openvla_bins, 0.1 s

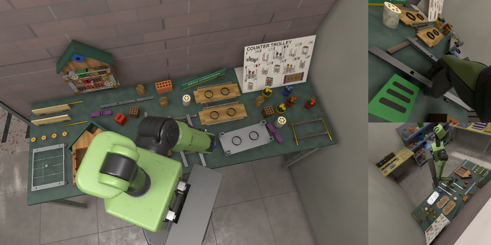R -37 104 1433, 3 44 90, 95 -29 11, 30, tips 15 24 124, 24 69 126, 6 69 125, -10 40 66. Base. Camera 1381, -1 -38 -92

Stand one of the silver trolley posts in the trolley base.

128 128 128 128 128 128 80 128 128 128 128 128 128 128 128 128 128 128 128 128 128 128
